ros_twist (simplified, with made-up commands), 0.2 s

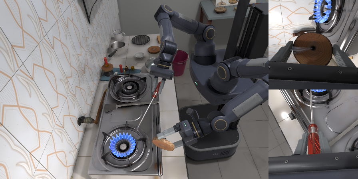R 468 255 239, 37 52 -77, 81 -58 0, 25. L 485 545 227, 94 6 -35, -35 1 -94, 92. Base. Camera 569 955 932, 1 -73 -69, -99 8 -11

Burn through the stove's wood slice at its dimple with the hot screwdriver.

right_twist: {linear: {x: -0.190, y: 0.053, z: 0.074}, angular: {x: 0.08, y: -0.05, z: 0.15}}
right_gripper: {position: 0.000}
left_twist: {linear: {x: -0.001, y: -0.002, z: 0.001}, angular: {x: 0.00, y: 0.00, z: 0.00}}
left_gripper: {position: 0.082}
cmd_vel: {linear: {x: 0.000, y: 0.000}, angular: {z: 0.00}}
